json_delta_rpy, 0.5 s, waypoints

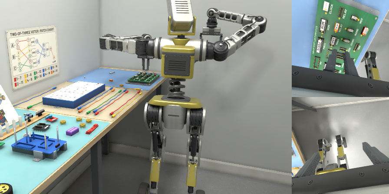R 309 -171 266, 0 -1 -100, 0 -100 1, 110. L 358 260 84, 0 0 -100, -5 -100 0, 19. Base. Camera -1693 -133 536, 94 18 -30, 19 -98 2

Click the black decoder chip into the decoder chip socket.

{"right": {"position": {"x": 0.1, "y": 0.1, "z": 0.0}}, "left": {"position": {"x": -10.1, "y": -10.5, "z": -26.3}, "rotation": {"roll": 0.1, "pitch": -0.1, "yaw": -4.0}, "grip": 0.00}, "base": {"forward": -0.1, "left": 0.0, "turn_left": 0.0}}
